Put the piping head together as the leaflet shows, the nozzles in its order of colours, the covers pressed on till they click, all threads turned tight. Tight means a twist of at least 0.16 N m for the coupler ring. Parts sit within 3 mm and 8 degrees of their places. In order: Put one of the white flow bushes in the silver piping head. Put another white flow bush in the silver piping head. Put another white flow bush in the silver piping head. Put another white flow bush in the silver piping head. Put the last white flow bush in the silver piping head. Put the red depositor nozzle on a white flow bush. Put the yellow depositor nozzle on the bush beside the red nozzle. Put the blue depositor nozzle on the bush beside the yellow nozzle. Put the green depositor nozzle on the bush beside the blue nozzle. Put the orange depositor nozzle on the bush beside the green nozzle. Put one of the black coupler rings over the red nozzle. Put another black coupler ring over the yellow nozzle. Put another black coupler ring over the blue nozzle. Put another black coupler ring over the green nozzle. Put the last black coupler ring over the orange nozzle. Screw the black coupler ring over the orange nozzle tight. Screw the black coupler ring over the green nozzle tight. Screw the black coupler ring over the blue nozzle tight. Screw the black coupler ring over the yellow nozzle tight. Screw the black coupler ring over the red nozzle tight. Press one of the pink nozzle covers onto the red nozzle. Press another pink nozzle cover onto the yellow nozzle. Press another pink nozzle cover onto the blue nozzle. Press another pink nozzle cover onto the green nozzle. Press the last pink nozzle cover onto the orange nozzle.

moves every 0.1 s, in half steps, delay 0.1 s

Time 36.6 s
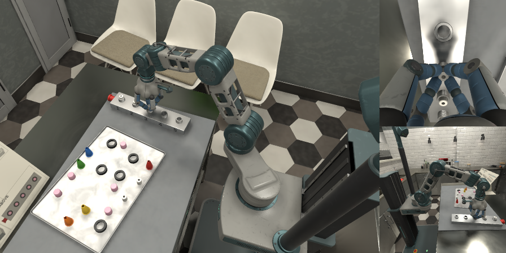C553 R469728455500600500407500463013t500485657i516500657m500518657r484500657e526638419

R500506500
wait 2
R500500500t500504498i493500497m500493497r506500498
Rt500501500i499500500m500501500r499500500
R500498500t500498500i502500500m500502500r498500500
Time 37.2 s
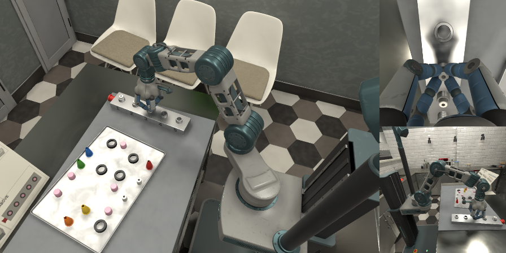C553 R469729455500600500407500463014t500485657i517500657m500518657r484500657e526639419

R500496500t500496500i504500500m500504500r496500500
R500492500t500489499i510500499m500509499r491500499
R501486497r492500500
R497476483t500494500i505500500m500504500r495500500
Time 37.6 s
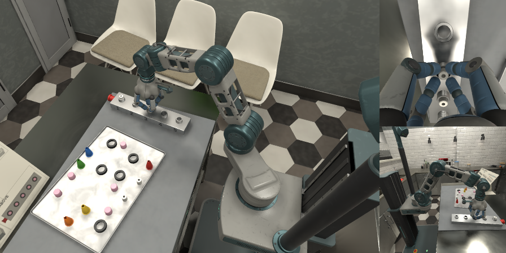C553 R469728455500600500407500463024t500480658i521500658m500522658r479500657e526638419

R492468463
R489470428
R484480396m500499500
R482490381e510482453
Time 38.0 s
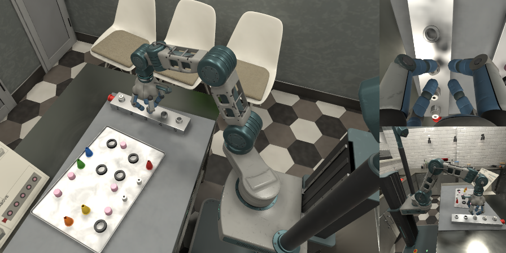C553 R467722447500600500407500463034t500474657i526500657m500527657r474500657e528635414

R479496376e505488456
R482498376
R481500375
R479500376
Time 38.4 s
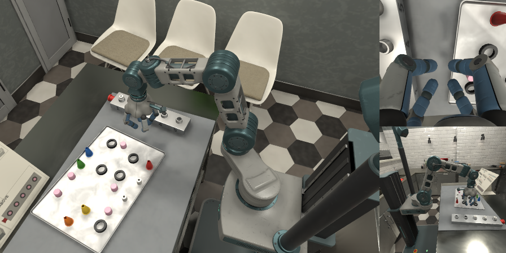C553 R464721420500600500407500463033t500474658i526500658m500526657r474500657e530632404

R479500376
R481500375
R481500375
R480500377
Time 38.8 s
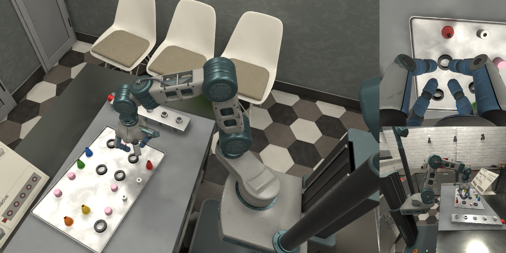C553 R460721396500600500407500463033t500474658i526500658m500526657r474500657e527630393

R480502377
R481504379
R483508390
R488514419
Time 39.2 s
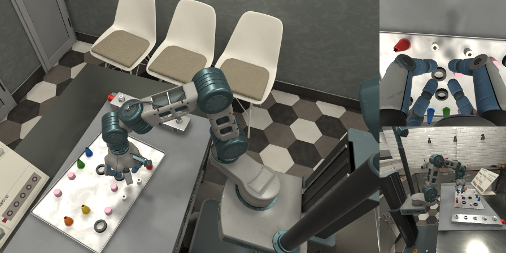C553 R455721366500600500407500463033t500474658i526500658m500526657r474500657e521631383

R492518449
R496512477
hold
hold
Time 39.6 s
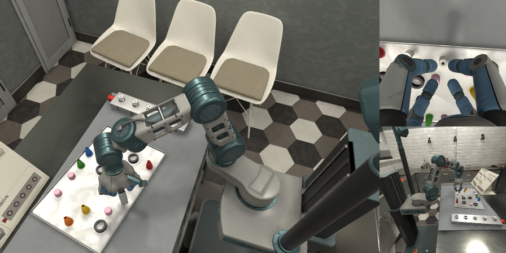C553 R453724353500600500407500463033t500474658i526500658m500526657r474500657e516632376

R501500502
R500504500
R500524500
R503544501
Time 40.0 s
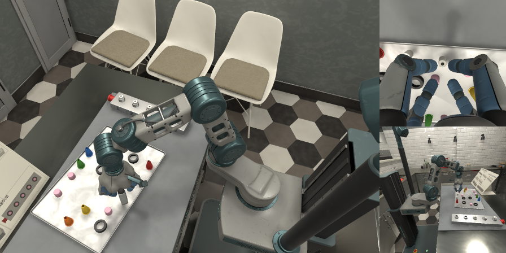C553 R453725353500600500407500463033t500474658i526500658m500526657r474500657e516632376

R501552502
R500546500t500505500i495500500m500495500r504500500
R500530500
R500516500t500505500i495500500m500495500r504500500
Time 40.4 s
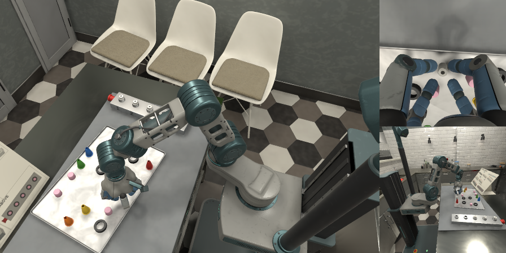C553 R453735354500600500407500463031t500475658i525500658m500525657r475500657e513634375

Rt500505500i495500500m500495500r504500500
Rt500505500i495500500m500495500r504500500
Rt500505500i495500500m500495500r504500500
Rt500505500i495500500m500495500r504500500
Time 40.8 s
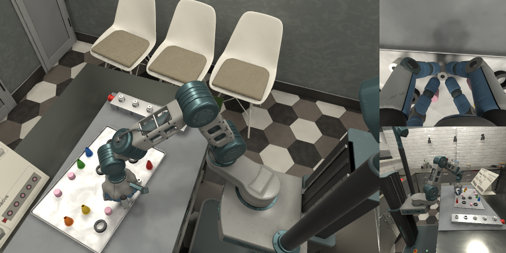C553 R453737353500600500407500463020t500481658i520500658m500520657r479500657e512634375

Rt500500499i499500500m500500499r505500501
Rt500503498i496500498m500496498r502500499
R500496500t500506496i492500495m500491495r506500496
R501474502t500508497i489500495m500489495r508500495e512498509
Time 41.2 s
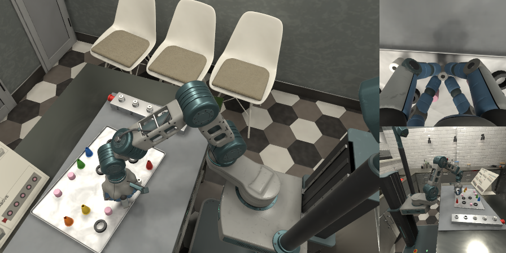C553 R453737354500600500407500463016t500483657i517500658m500518658r482500658e512634375

R503446505e522492515
R509430525
R515428547i490500495m500489495r509500495
R526444577t500508496i488500494m500487494r511500494
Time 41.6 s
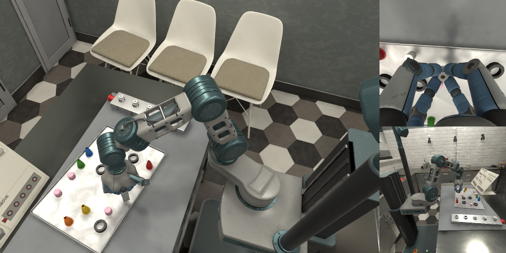C553 R455725357499600500407499463014t500484657i516500658m500517657r483500657e517632378

R536462604i487500493m500486493r512500494
R539480616t500509496
R538492619
R540498618
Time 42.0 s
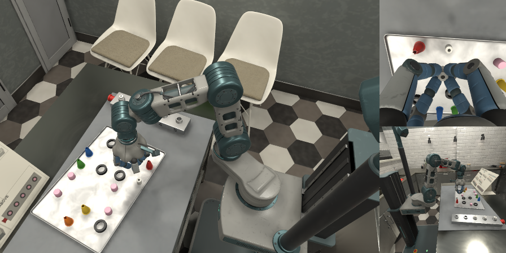C553 R462717379499600500407499463014t500484657i516500657m500517657r483500657e529629388

R541498619
R541500619
R540500618
R540500618
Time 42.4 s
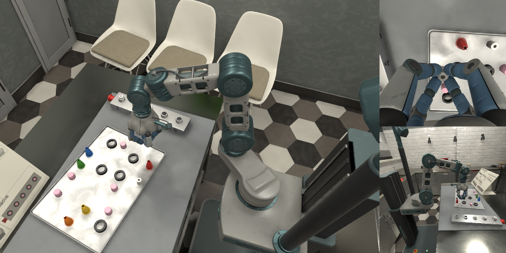C553 R470717402500600499407499463014t500484657i516500657m500517657r483500657e538628397

R540500618
R538502619
R539502616e513508543
R535506605
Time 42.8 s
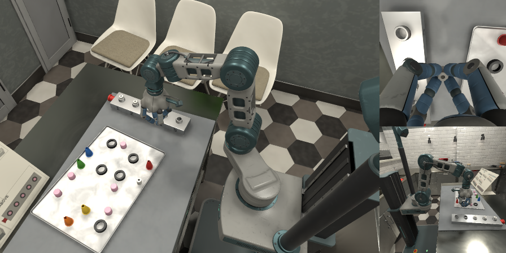C553 R479718431500600499407500463014t500484657i516500657m500517657r483500657e543629405

R532512588
R517524555
R508532526
R502522508
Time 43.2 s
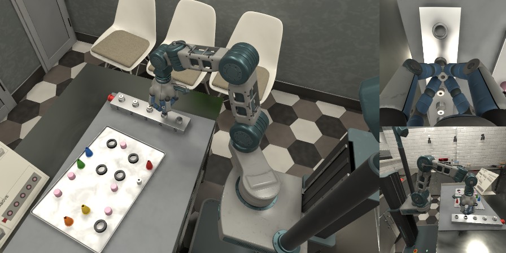C553 R485720447500600499407500463014t500484657i516500657m500517657r483500657e543631413

hold
hold
hold
hold
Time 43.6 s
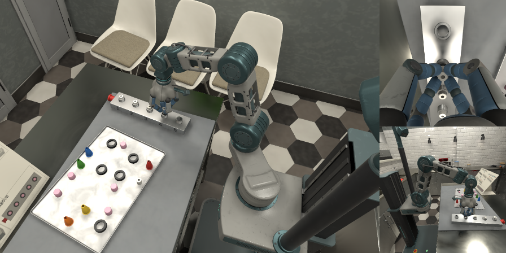C553 R485723448500600500407500463014t500484657i516500657m500517657r483500657e543631414

R500504500
R500510500
R500512500
R500510500
R500510500
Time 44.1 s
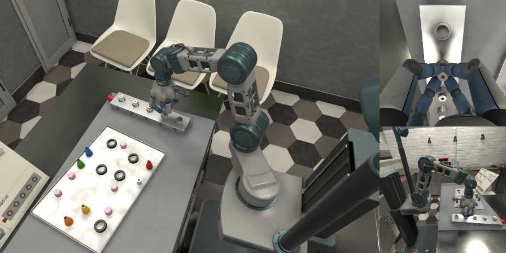C553 R485725448500600500407500463014t500484657i516500657m500517657r483500657e542631414

R500510500
R500510500
R502510499
R500510500
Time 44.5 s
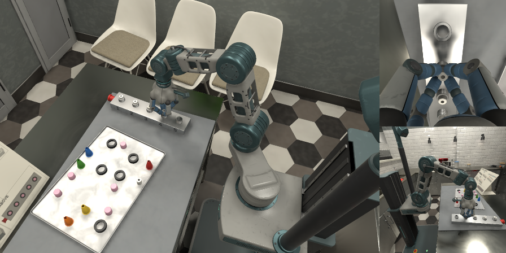C553 R485727448500600500407500463014t500484657i516500657m500517657r483500657e541632414

R500510500
hold
hold
hold
